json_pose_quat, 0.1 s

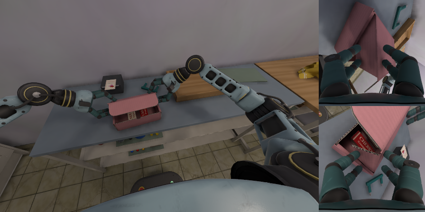R 487 -72 132, 9 71 -70, 51 57 64, 46, tips 19 -31 131, 19 31 131, -19 30 131, -19 -30 131. L 465 144 132, 22 -68 -70, 61 -47 64, 44, tips 19 30 131, 19 -30 131, -19 -32 131, -19 31 131. Base. Camera 127 -15 512, 60 -13 -79, -21 -98 0
{"right": {"position": [0.487, -0.072, 0.132], "rotation": [0.063, -0.262, -0.884, -0.382], "gripper": 0.046, "thumb": [0.019, -0.031, 0.131], "index": [0.019, 0.031, 0.131], "middle": [-0.019, 0.030, 0.131], "ring": [-0.019, -0.030, 0.131]}, "left": {"position": [0.465, 0.144, 0.132], "rotation": [0.386, 0.856, 0.343, -0.027], "gripper": 0.044, "thumb": [0.019, 0.030, 0.131], "index": [0.019, -0.030, 0.131], "middle": [-0.019, -0.032, 0.131], "ring": [-0.019, 0.031, 0.131]}, "base": [0.000, 0.000, 0.000]}

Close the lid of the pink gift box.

{"right": {"position": [0.479, -0.074, 0.121], "rotation": [0.009, -0.215, -0.901, -0.376], "gripper": 0.042, "thumb": [0.019, -0.029, 0.131], "index": [0.019, 0.030, 0.130], "ring": [-0.019, -0.031, 0.131]}, "left": {"position": [0.457, 0.145, 0.121], "rotation": [0.374, 0.877, 0.301, 0.029], "gripper": 0.043, "middle": [-0.019, -0.029, 0.130], "ring": [-0.019, 0.029, 0.132]}}
